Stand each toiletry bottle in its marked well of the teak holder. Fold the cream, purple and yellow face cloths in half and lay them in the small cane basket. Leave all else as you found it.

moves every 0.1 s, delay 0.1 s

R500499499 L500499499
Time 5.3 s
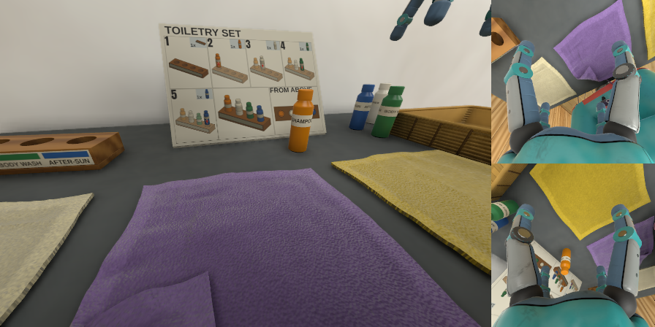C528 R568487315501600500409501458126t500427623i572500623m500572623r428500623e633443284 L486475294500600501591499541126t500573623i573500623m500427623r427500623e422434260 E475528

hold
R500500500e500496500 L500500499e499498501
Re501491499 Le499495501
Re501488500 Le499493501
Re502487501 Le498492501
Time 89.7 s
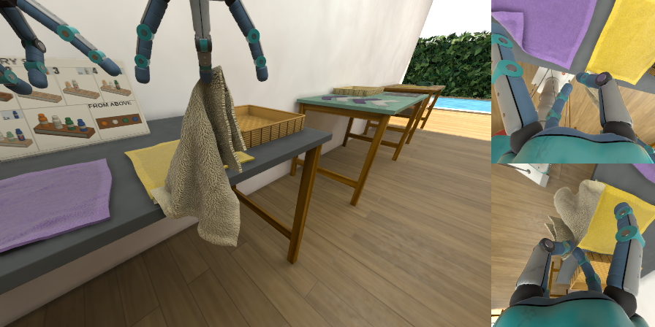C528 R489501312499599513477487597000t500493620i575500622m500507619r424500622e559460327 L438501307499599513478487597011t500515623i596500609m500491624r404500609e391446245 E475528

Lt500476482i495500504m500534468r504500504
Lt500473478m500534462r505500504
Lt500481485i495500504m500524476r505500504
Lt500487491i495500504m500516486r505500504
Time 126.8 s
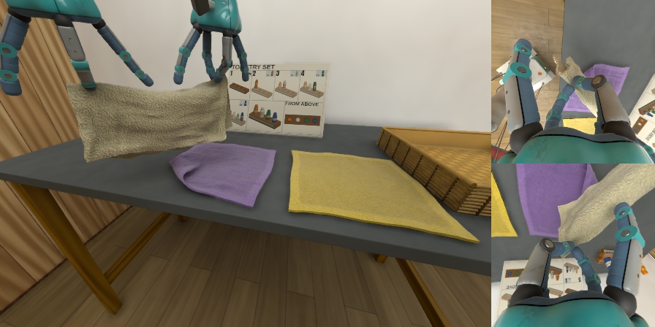C528 R487503347489598518438478576000t500494619i575500622m500506619r424500622e567453323 L445503321488598518439478576000t500509622i576500622m500495619r419500620e405446255 E475528

B460497447
B469496453
B479495459
R499499500 L499499500 B488494467
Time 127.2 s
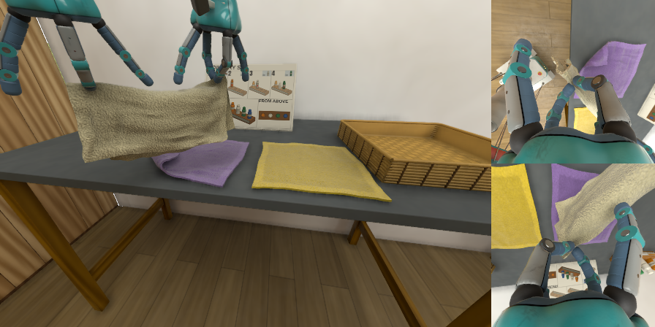C528 R487503347489598518438478576000t500494619i575500622m500506619r424500622e567453325 L445503321488598518439478576000t500509622i576500622m500495619r419500620e405446256 E475528

hold
hold
R498499499 L499499498
hold
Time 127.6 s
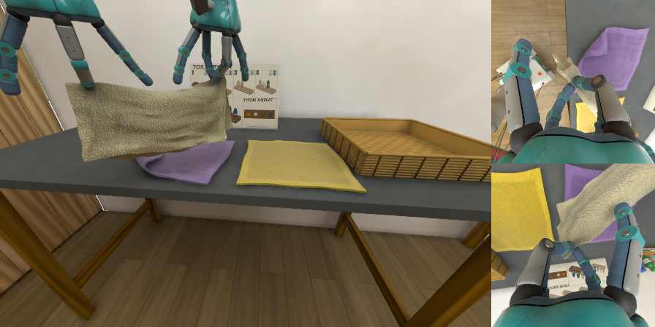C528 R487503347489598518438479576000t500494619i575500622m500506619r424500622e565453325 L445503320489598518439479576000t500509622i576500622m500495619r419500620e404446255 E475528

hold
hold
hold
hold
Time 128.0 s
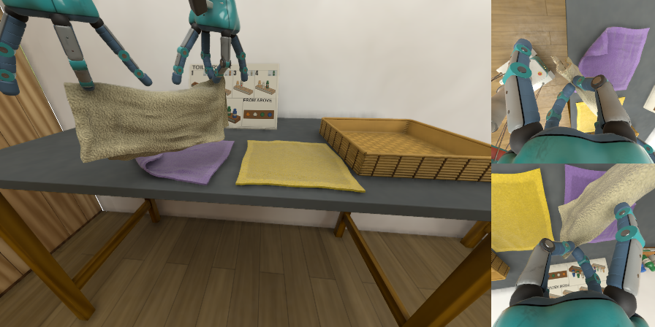C528 R486503347489598518438479576000t500494619i575500622m500506619r424500622e565453326 L444503320489598518439479576000t500509622i576500622m500495619r419500620e404446255 E475528

B500500500
hold
B500500497
B501500490
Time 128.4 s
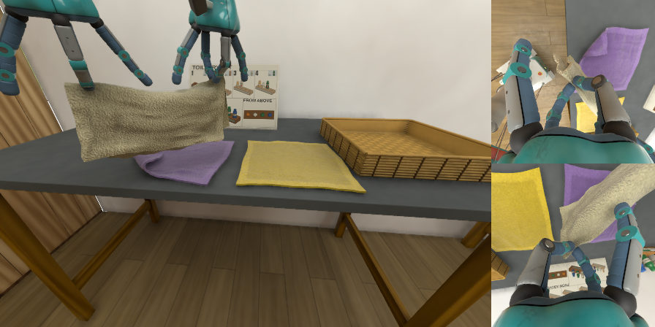C528 R486503347489598518438479576000t500494619i575500622m500506619r424500622e565453326 L445503320489598518439479576000t500509622i576500622m500495619r419500620e404446255 E475528

B504500481
B507499473
R501499501 L501499501 B510498467
B512496461
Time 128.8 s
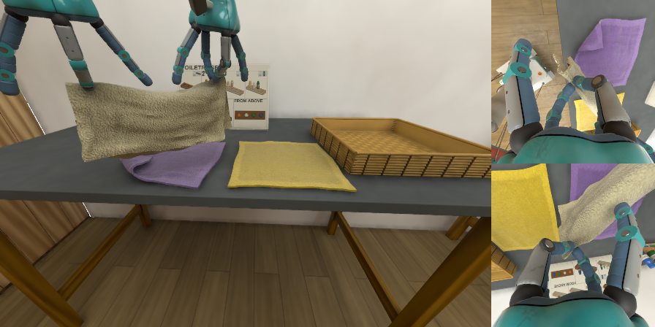C528 R486503347489598519438478576000t500494619i575500622m500506619r424500622e566454326 L445503320488598518439478576000t500509622i576500622m500495619r419500620e404446258 E475528

B515495456
R501499500 L501499500 B517493454
B518490453
B519488452
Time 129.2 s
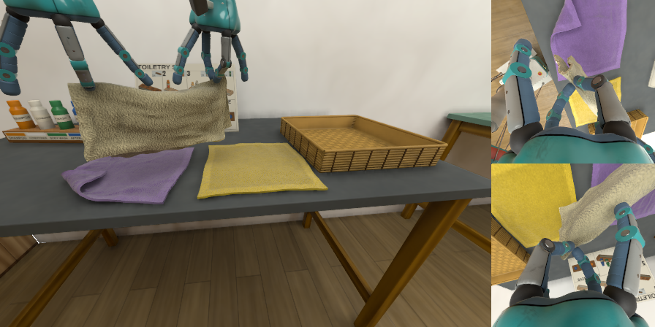C528 R487503347489598518438479576000t500494619i575500622m500506619r424500622e567454326 L445503320488598518439479576000t500509622i576500622m500495619r419500620e404446259 E475528

B520486450
B521483446
R501499500 L501499501 B522481443
B522478442
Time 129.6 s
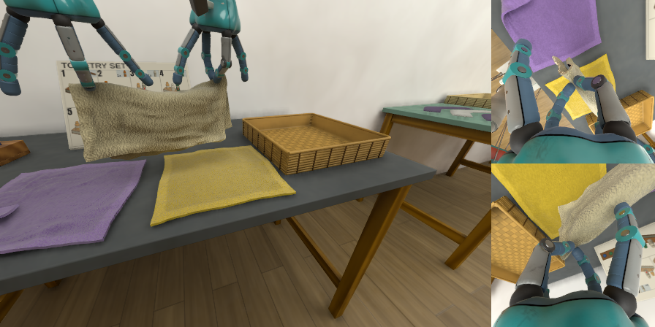C528 R487503347489598518438479576000t500494619i575500622m500506619r424500622e567454326 L445503320489598518439478576000t500509622i576500622m500495619r419500620e405446260 E475528

R501499500 B522475442
B522472443
B522469445
B523466447
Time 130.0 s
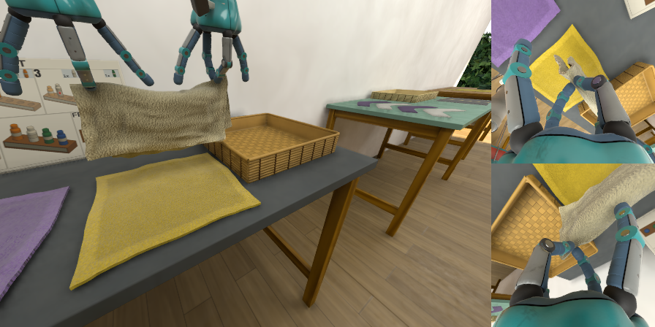C528 R487503347489598518438479576000t500494619i575500622m500506619r424500622e568454326 L445503321488598518439479576000t500509622i576500622m500495619r418500620e405446260 E475528

B524464451
B524462455
B523459460
B523457466
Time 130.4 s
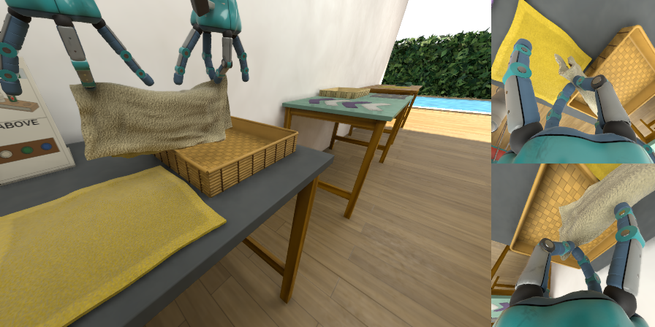C528 R487503347489598518438479576000t500494619i575500622m500506619r424500622e567454326 L445503321488598518439479576000t500509622i576500622m500495619r418500620e404446259 E475528

B522456472
Rt500523481 B519454479
B516453486
R500497498 B514451495
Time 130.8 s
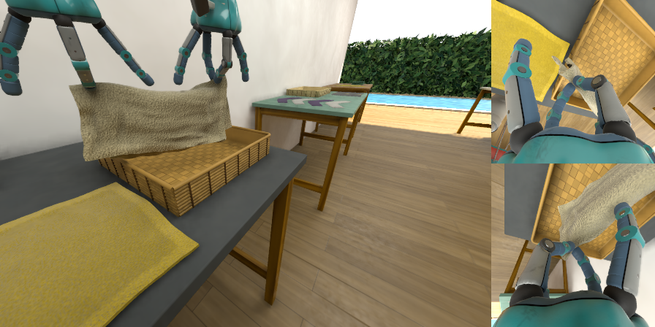C528 R487503347489598518438479576000t500494619i575500622m500506619r424500622e565453326 L445503321489598518439479576000t500509622i576500622m500495619r418500620e404446255 E475528

B510450504
L500498498 B507449512
R500498497
hold
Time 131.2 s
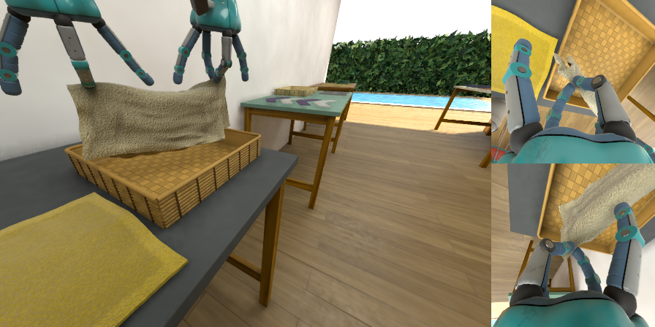C528 R487503347489598518438479576000t500495619i575500622m500506619r424500622e564453327 L445503320488598518439479576000t500509622i576500622m500496619r418500619e404446254 E475528

L499499499
hold
hold
hold
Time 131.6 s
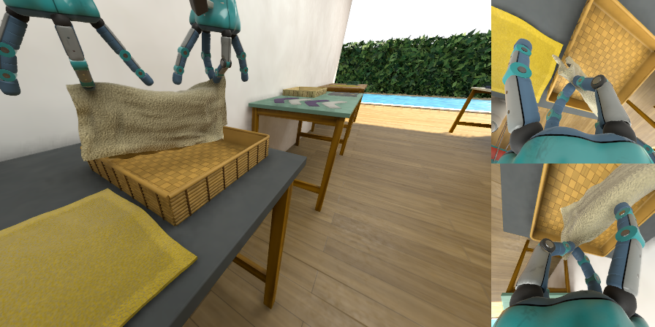C528 R486503346489598518438479576000t500495619i575500622m500506619r424500622e565453326 L445503320489598518439479576000t500509622i576500622m500496619r418500619e404446255 E475528

hold
hold
hold
B500500500
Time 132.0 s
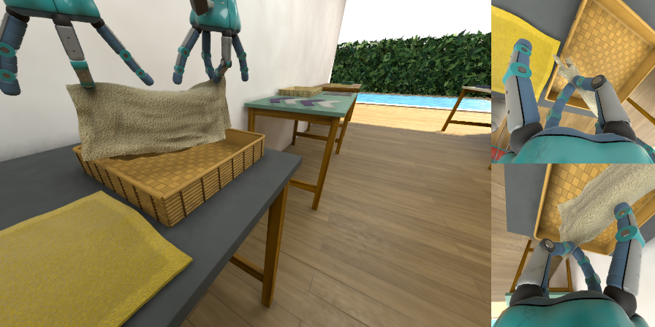C528 R487503347489598518438479576000t500495619i575500622m500506619r424500622e565453326 L445503320488598518439478576000t500509622i576500622m500496619r418500619e404446255 E475528

hold
hold
R493498505501496501500 L496497501501496501500
R485499516503493502500 L492498506503493502500
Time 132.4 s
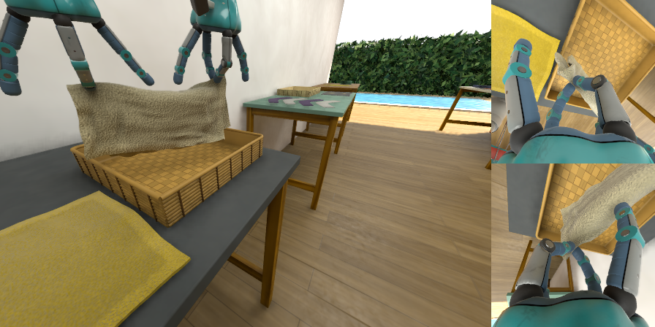C528 R486503347488598518438478575000t500495619i575500622m500506619r424500622e564454326 L445503320488598518438478576000t500509622i576500622m500496619r418500619e404446255 E475528

R481499527504490504500 L492498512504490504500
R479498534505487506500 L492497516505487505500
R475499538506485506500 L491497519506485506500
R472500539506484506500m500468468 L490498520506484506500
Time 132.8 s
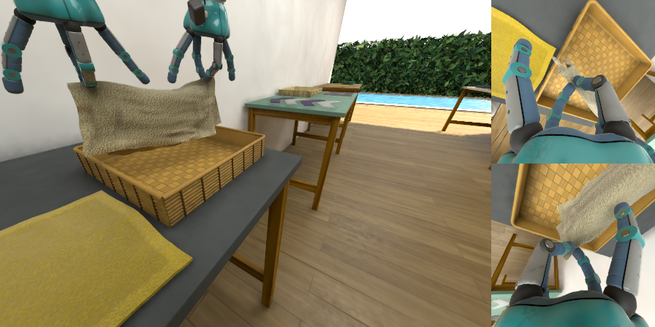C528 R477503360479595521428470562000t500495619i575500622m500506619r424500622e556458326 L440503326479595522428470562000t500509622i576500622m500496619r417500619e409446258 E475528

R472499537506485506500 L490498519506484505500
R476498533506487506500 L492498517505486505500
R482498524505490504500 L494498513504490504500
R488498516503493503500 L497498508503493503500
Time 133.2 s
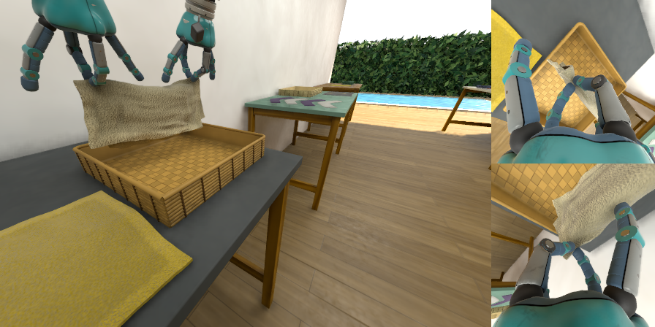C528 R465503375467592522419460543000t500495619i575500622m500506619r424500622e542462323 L436502335467592523419460543000t500509622i576500622m500496619r417500619e416447261 E475528

R493497508502496502500 L499498504
hold
hold
L500499499
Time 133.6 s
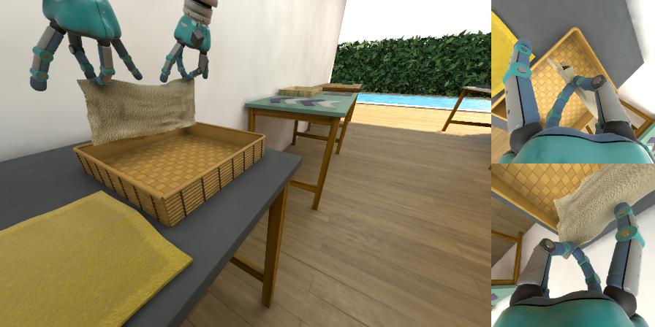C528 R462502378464591523418458538000t500495619i575500622m500506619r424500622e538462321 L436502337465591523418458538000t500509622i576500622m500496619r417500619e418447262 E475528

hold
hold
hold
hold
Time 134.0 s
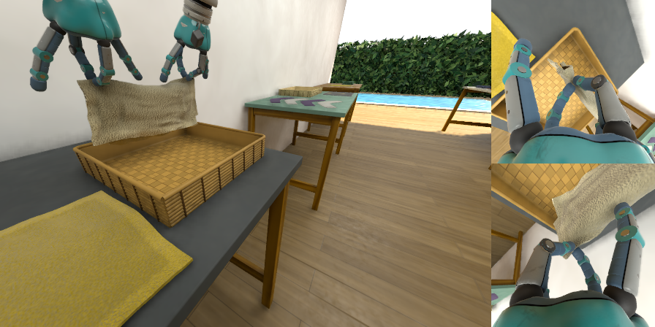C528 R462502378464591523418458538000t500495619i575500622m500506619r424500622e538462322 L435502337465591523418458539000t500509622i576500622m500496619r417500619e417447262 E475528

L501498499
R501498499 L502498499
hold
hold
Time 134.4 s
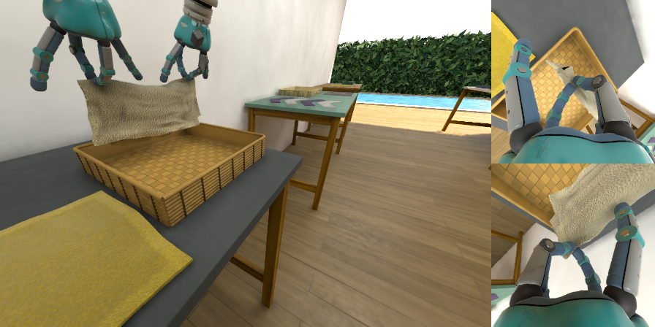C528 R462502378464591523418458538000t500495619i575500622m500506619r424500622e539462322 L436502337465591523418458539000t500509622i576500622m500496619r417500619e418447262 E475528

hold
hold
hold
L500498499500499500500
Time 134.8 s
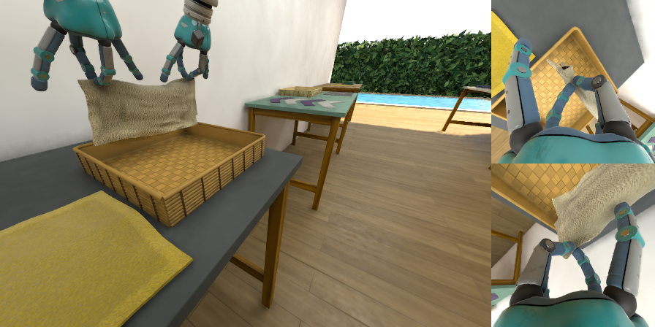C528 R462502378464591523418458538000t500495619i575500622m500506619r424500622e539462322 L436502337465591523418458539000t500509622i576500622m500496619r417500619e418447262 E475528

hold
hold
R500498499
hold
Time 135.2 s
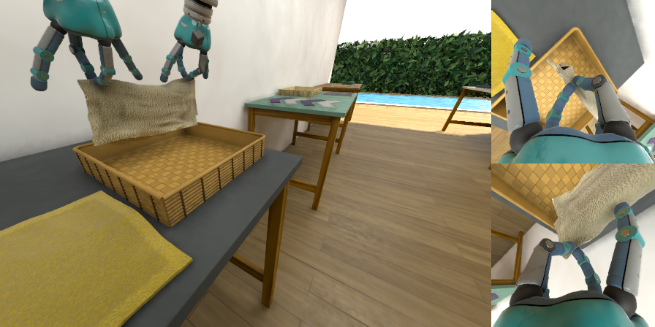C528 R462502378464591523418458538000t500495619i575500622m500506619r424500622e539462322 L436502337464591522417458538000t500509622i576500622m500496619r417500619e418447262 E475528

R500499499 L500500499
R503507500 L502508500
R506518502 L505518501
R508527503e509512505 L508527503
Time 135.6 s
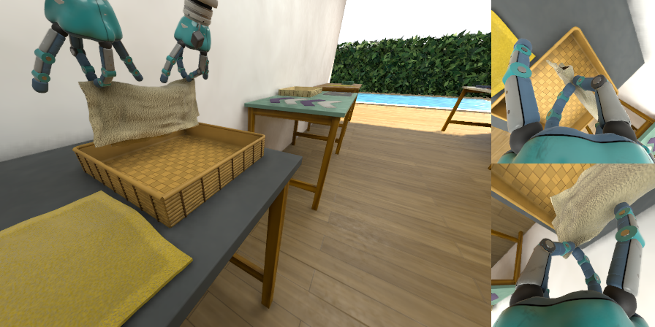C528 R463505378464591523418458538000t500495619i575500622m500506619r424500622e540465322 L436505337465591523418458538000t500509622i576500622m500496619r417500619e419450263 E475528

R509533503 L509533503
R509532501 L509533500
R508531498 L508531497
R510525494500500499500 L510526494500500499500
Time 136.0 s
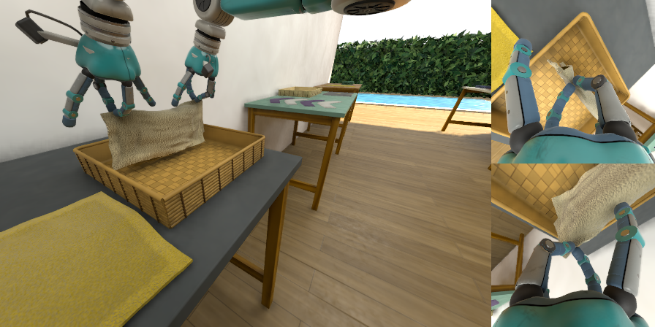C528 R466520379464591522418458538000t500495619i575500622m500506619r424500622e545472324 L440520338464591522417458538000t500509622i576500622m500496619r417500619e421458266 E475528

R514522490499500498500 L515522491499500498500
R518518488498500497500 L518518488498500497500
R520516488498500496500 L520516487498500497500
R520514487498500496500 L520515486498500496500
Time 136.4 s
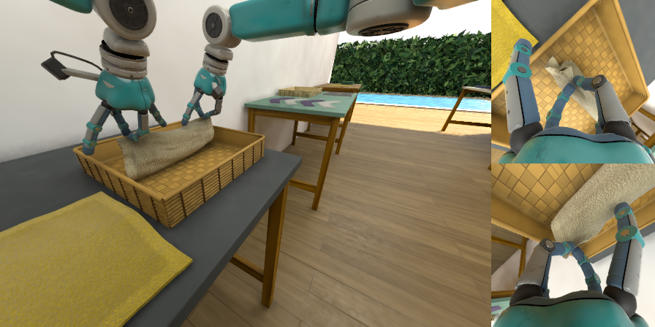C528 R473530375467592520416462539000t500495619i575500622m500506619r424500622e553476326 L446530334468592521416462539000t500509622i576500622m500496619r417500619e422462267 E475528

R521512486498500496500e522500503 L521513486498500496500
R521510486498500497500e519498504 L521510486498500496500
R519508486498500497500 L520508486498500497500
R519507486498500496500 L519507487498500497500
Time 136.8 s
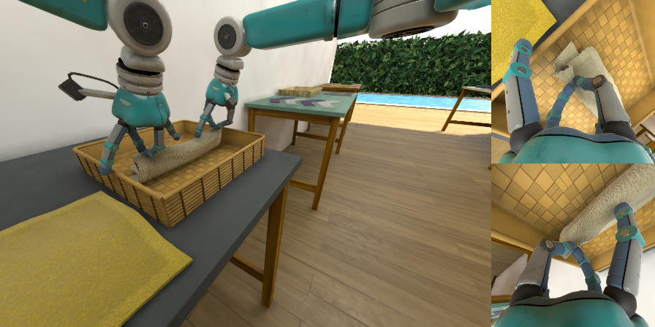C528 R481535370472594518415467540000t500495619i575500622m500506619r424500622e560475327 L454535329472594518414467540000t500509622i576500622m500496619r417500619e423464267 E475528

R519506487498500496500 L520507487497500496500
R518505488498500497500 L518506488498500496500
R515504490498500498500 L515504490498500497500
R509502493498500498500 L509502493
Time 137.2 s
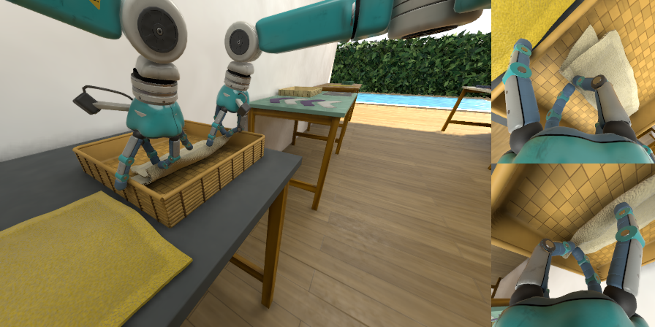C528 R490539364477596515413473541000t500495619i575500622m500506619r424500622e569476328 L463539323478596515413474541000t500509622i576500622m500496619r417500619e425466268 E475528

R504500497 L504500497
hold
hold
Rm500468469 L500497499r498500498
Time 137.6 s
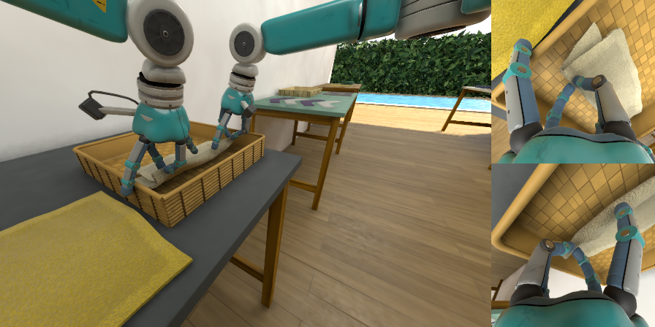C528 R492540363478597514413475542000t500495619i575500622m500506619r424500622e569476328 L465540322478597514413475541000t500509622i576500622m500496619r417500619e425467268 E475528

R500497499t500515488i505500498m500476479r496500498 Lt500480484i504500498m500524479r496500497
Rt500498499i514500492m500496496r487500493 Lt500498495i512500494m500503496r491500493
Rt500483503i515500491m500515503r485500491 Lt500513501i515500491m500483504r487500490
Rt500481504i516500489m500520504r485500490 Lt500516502i513500492m500478505r486500489
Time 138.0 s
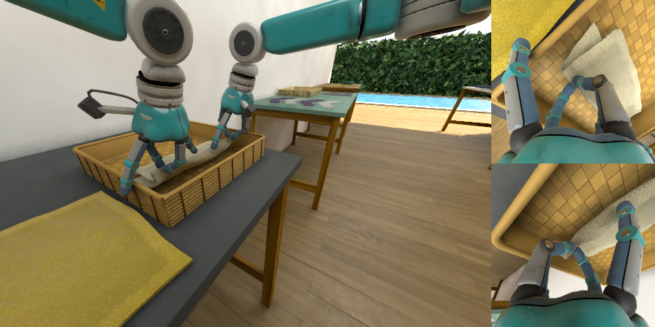C528 R491539363478597514413475542001t500492620i583500618m500507619r417500618e569476328 L465539322478597514413475541002t500511621i583500619m500496618r415500618e425466268 E475528

Rt500482504i511500492m500521505r490500492 Lt500517503m500475506
Rt500493501m500511502r493500495 Lt500508501i505500496m500488502r494500495
Rm500503500 Lt500501500m500496501r497500497
Rt500501500 Li503500497m500501500
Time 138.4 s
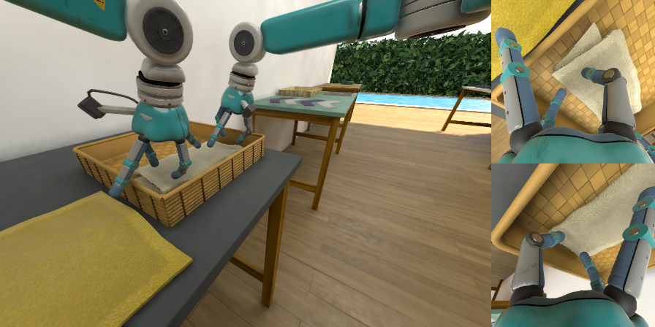C528 R492539363478597514413475542038t500474623i596500609m500525623r406500610e569476328 L465539322479597514413475541039t500527623i591500613m500474623r405500610e425466268 E475528

R500497500t500497500m500503500 L500497499t500502500i503500497m500498500
R500487499t500497500 L499488500i503500497r497500497
R500476499 L498479500500501500500i502500498r497500497
R500469499498499497500 L496479501500505500500i503500498
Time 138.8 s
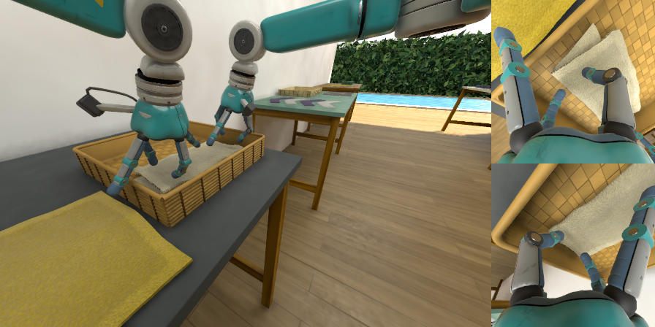C528 R491536363478597514413475542042t500472623i597500608m500528623r404500609e570473328 L465536322479597514413475541042t500528623i591500613m500473623r406500611e424464267 E475528

R500467499495499493500 L493485502498511500500
R498470499493500489500 L492491502497515500500
R498476499492500488500 L493495502497516499500i503500497
R499482499493499490500 L494498501497517499500i503500497
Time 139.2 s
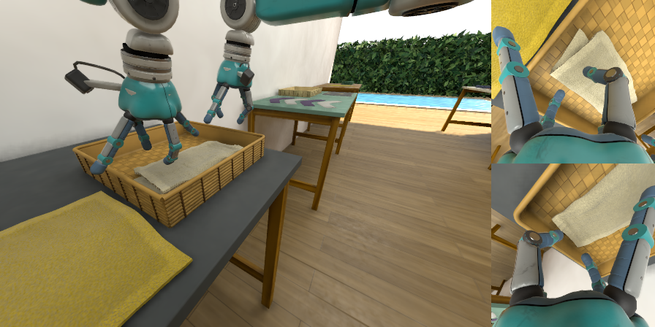C528 R491524364491599506410489543043t500472623i597500608m500528623r404500609e560467327 L462531323481597514421476557043t500528623i592500612m500472623r406500611e421462266 E475528

R500487499495500493500 L493499501497518499500i503500497
R500493498497500496500 L493499502497518499500
L493499502497518500500
L493499502497518500500
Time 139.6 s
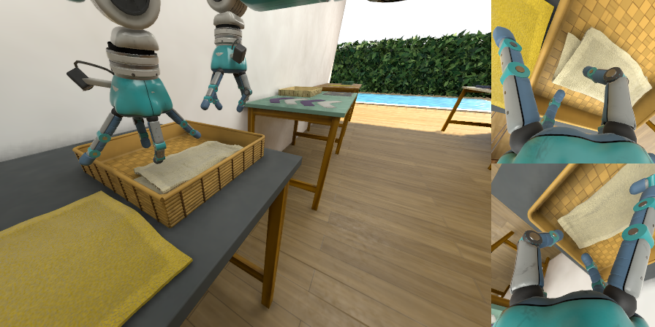C528 R491519363500600500410500543043t500472623i597500608m500528623r404500609e555465326 L459531324486598514439480577043t500528623i591500613m500472623r406500611e417463265 E475528

R501499500 L493499502497517499500
L493499502497517499500
L493499502497518499500
L492500502497518499500
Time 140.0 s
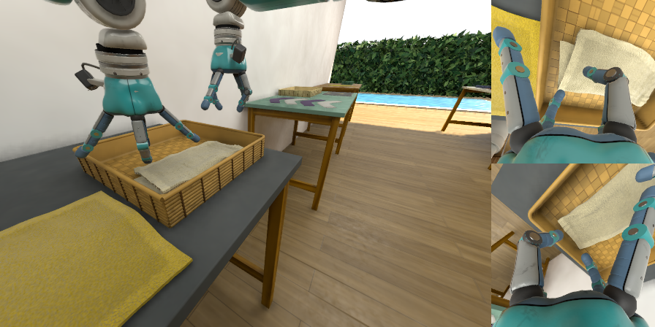C528 R491519364500600500410500543043t500472623i597500608m500528623r404500609e555465326 L456531325491599513461485591043t500528623i591500613m500472623r406500611e414464264 E475528

L492500502497517500500
L493499502497517500500
L494499502497518499500
L493499502497518499500
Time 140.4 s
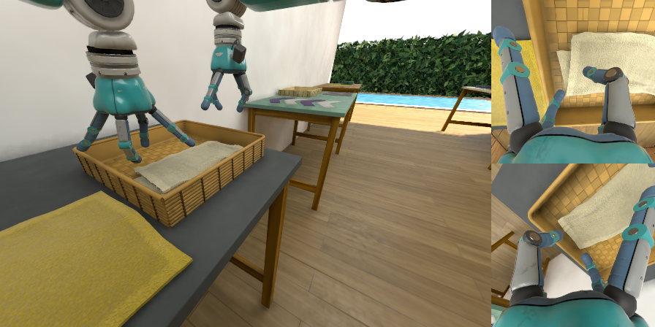C528 R491520364500600500410500543043t500472623i597500608m500528623r404500609e555465326 L452532327494599510486489598043t500528623i591500613m500472623r406500611e413466264 E475528

L492499502497518499500
L492499502496518499500
L492500502496517500500
L493499502497517500500
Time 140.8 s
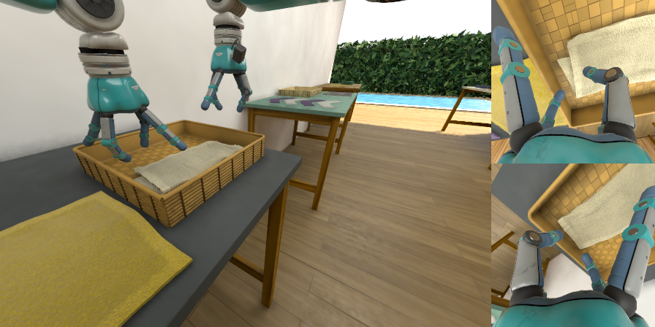C528 R491519364500600500410500543043t500472623i597500608m500528623r404500609e555465326 L449532328498600506513495599043t500528623i591500613m500472623r406500611e412467264 E475528

L494499502497518499500
L494499502497517499500
L494499501498516499500
L495499501498512500500
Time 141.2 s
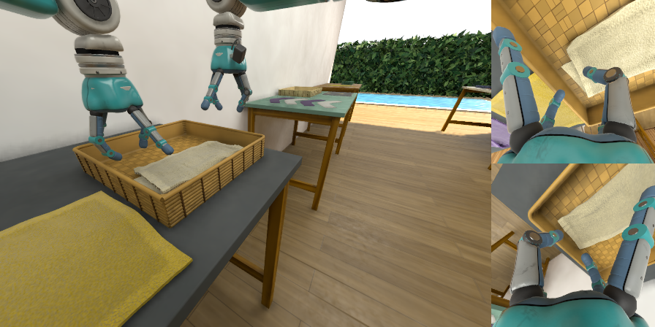C528 R491519364500600500410500543043t500472623i597500608m500528623r404500609e555465326 L446532329500600502538499593043t500528623i591500613m500472623r406500611e413469264 E475528

L496499500499508500500
L499499500499505500500
hold
hold
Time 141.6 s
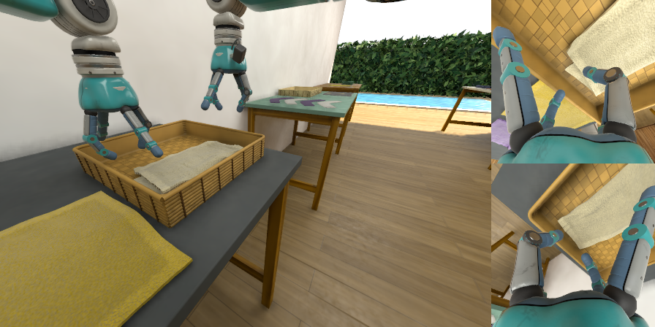C528 R491519364500600500410500543043t500472623i597500608m500528623r404500609e555465326 L445533329500600499548500588043t500528623i591500613m500472623r406500611e414469264 E475528

hold
B504500496
B516500484
B529499469
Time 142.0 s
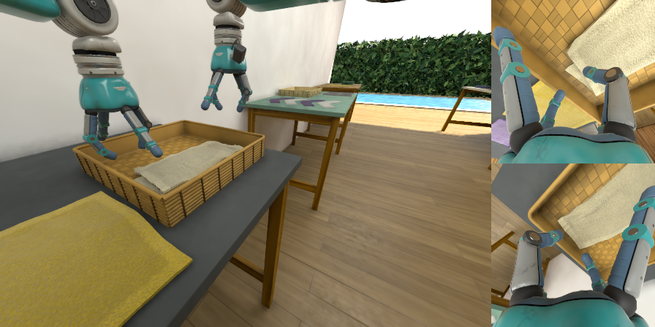C528 R491519364500600500410500543043t500472623i597500608m500528623r404500609e555465328 L445532329500600500548500588043t500528623i591500613m500472623r406500611e414469267 E475528

R501501503 L501501503500500500500 B535498462
L501500502 B530498469
B517497490
L500496495
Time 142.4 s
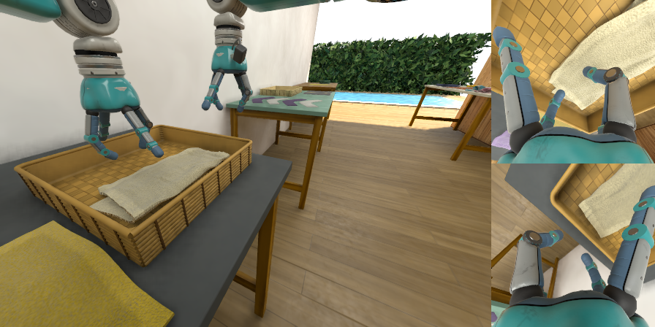C528 R492520364500600499410500543043t500472623i597500608m500528623r404500609e554465326 L445533329500600499548500588043t500528623i591500613m500472623r406500611e414469263 E475528

R499495494
hold
hold
hold
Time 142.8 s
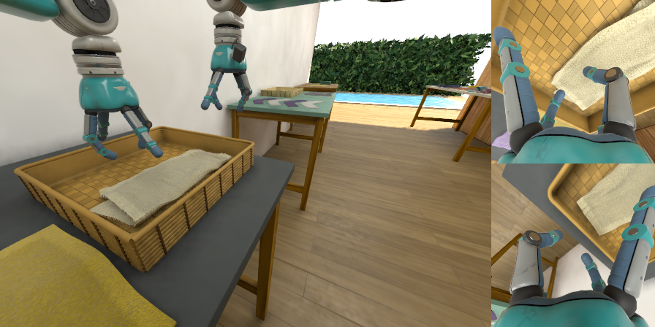C528 R491519363500600500410500543043t500472623i597500608m500528623r404500609e555465326 L445532329500600500548500588043t500528623i591500613m500472623r406500611e413469264 E475528

hold
R501498499
hold
hold
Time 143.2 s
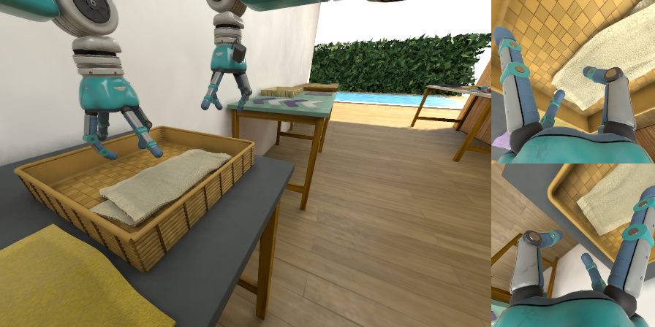C528 R491519364500600500410500543043t500472623i597500608m500528623r404500609e555465327 L445532329500600500548500588043t500528623i591500613m500472623r406500611e414469264 E475528

L500509497t500498500i505500496m500502500r497500498 B500500500
L500519495500499500500t500495498m500506498r498500498
L499524495t500499500m500501500r498500498
L499523497500499500500
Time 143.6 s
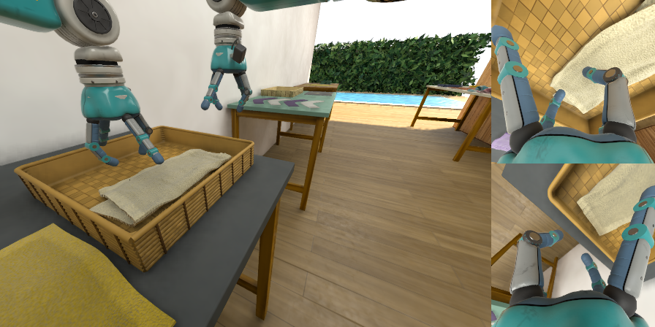C528 R491519364500600500410500543043t500472623i597500608m500528623r404500609e555465327 L444538328500600500547500588037t500525622i595500610m500475622r405500610e413473264 E475528

L500521498
L501517498
L500513498
L500510499
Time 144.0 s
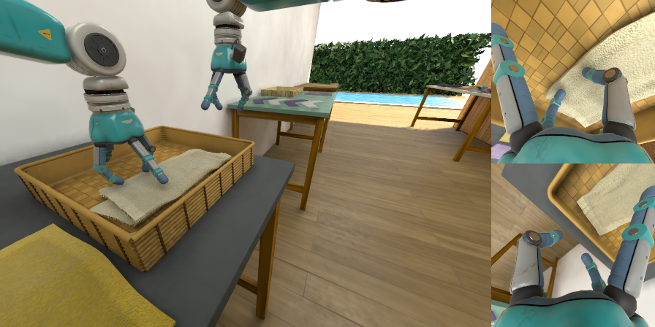C528 R491519364500600500410500543043t500472623i597500608m500528623r404500609e555465326 L444547328500600500547500588040t500527623i596500609m500473623r404500609e414478264 E475528

hold
hold
hold
Lt500497501m500504500
hold
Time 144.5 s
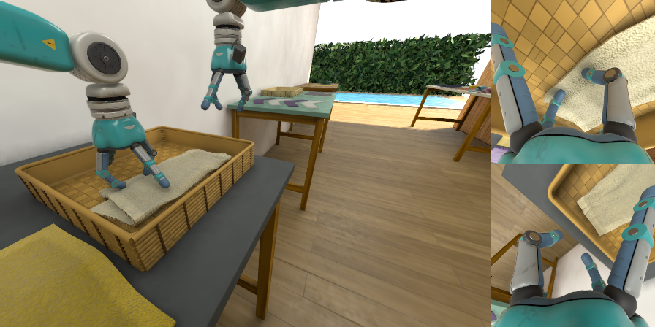C528 R491519364500600500410500543043t500472623i597500608m500528623r404500609e554465327 L444548328500600500547499588039t500526622i596500609m500473623r404500609e414478264 E475528

Lt500496500m500504500
Lt500501500m500504500
Lm500504500
hold
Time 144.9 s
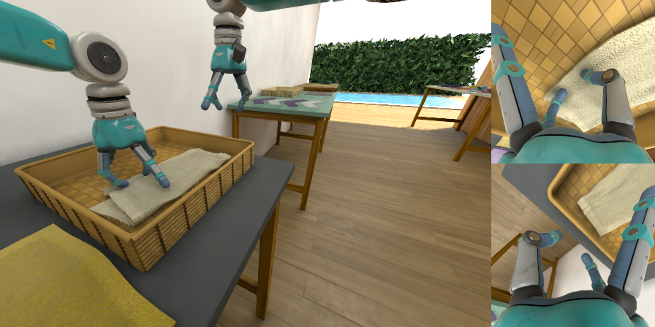C528 R491519364500600500410500543043t500472623i597500608m500528623r404500609e554465327 L444548328501600501547499588032t500524622i596500609m500479623r404500609e414478264 E475528

L499504498m500504501
Lt500502501m500504501
hold
Lm500505500
Lm500505500
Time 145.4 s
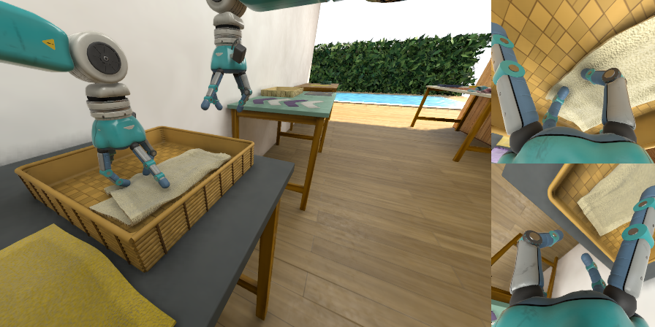C528 R491519364500600500410500543043t500472623i597500608m500528623r404500609e554465327 L444548328501600500547499588029t500525622i596500609m500482623r404500609e414478264 E475528

Lm500505500
Lm500504500
Lm500504501
Lm500504501
